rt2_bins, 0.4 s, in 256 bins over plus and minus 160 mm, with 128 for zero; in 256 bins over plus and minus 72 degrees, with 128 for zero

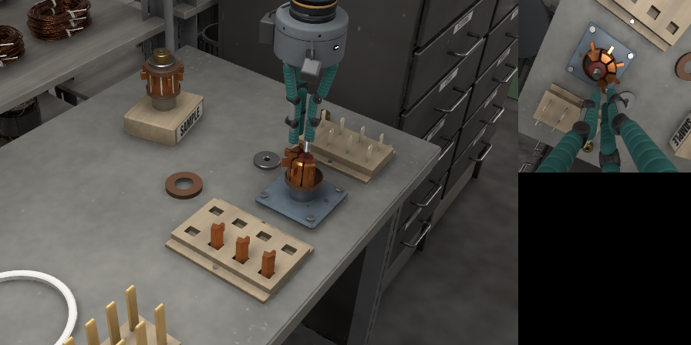R 591 74 99, 0 0 -100, 35 94 0, 13. Camera 247 849 689, 37 -69 -62, -86 -50 4

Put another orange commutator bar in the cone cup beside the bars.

0 140 167 143 128 128 107 224
